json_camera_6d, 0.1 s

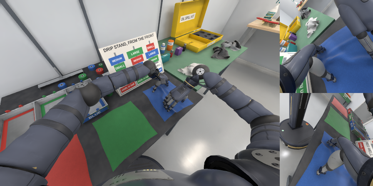R 214 73 580, 1 64 77, -87 39 -31, 96, tips 15 -12 123, 21 106 124, 4 106 125, -12 107 122, -28 104 102. L 144 -37 674, 0 64 77, -87 38 -32, 96, tips 15 13 123, 21 -106 124, 4 -106 125, -12 -107 122, -28 -103 103. Base. Head -8 50. Camera 508, 0 -64 -77
{"right": {"position": [0.214, 0.073, 0.580], "rotation": [0.500, 0.665, -0.555, -0.866, 0.389, -0.315], "gripper": 0.096, "thumb": [0.015, -0.012, 0.123], "index": [0.021, 0.106, 0.124], "middle": [0.004, 0.106, 0.125], "ring": [-0.012, 0.107, 0.122], "little": [-0.028, 0.104, 0.102]}, "left": {"position": [0.144, -0.037, 0.674], "rotation": [0.500, 0.666, -0.554, -0.866, 0.381, -0.323], "gripper": 0.096, "thumb": [0.015, 0.013, 0.123], "index": [0.021, -0.106, 0.124], "middle": [0.004, -0.106, 0.125], "ring": [-0.012, -0.107, 0.122], "little": [-0.028, -0.103, 0.103]}, "base": [0.000, 0.000, 0.000], "head": [-0.138, 0.873]}

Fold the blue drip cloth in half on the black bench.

{"right": {"position": [0.214, 0.076, 0.583], "rotation": [0.500, 0.665, -0.554, -0.866, 0.389, -0.314], "gripper": 0.095, "thumb": [0.015, -0.012, 0.123], "index": [0.021, 0.106, 0.124], "middle": [0.004, 0.107, 0.125], "ring": [-0.012, 0.107, 0.121], "little": [-0.028, 0.105, 0.102]}, "left": {"position": [0.143, -0.033, 0.677], "rotation": [0.500, 0.666, -0.554, -0.866, 0.381, -0.324], "gripper": 0.096, "thumb": [0.016, 0.013, 0.123], "index": [0.021, -0.106, 0.124], "middle": [0.004, -0.106, 0.125], "ring": [-0.012, -0.107, 0.121], "little": [-0.028, -0.104, 0.102]}, "base": [0.000, 0.000, 0.000], "head": [-0.138, 0.873]}
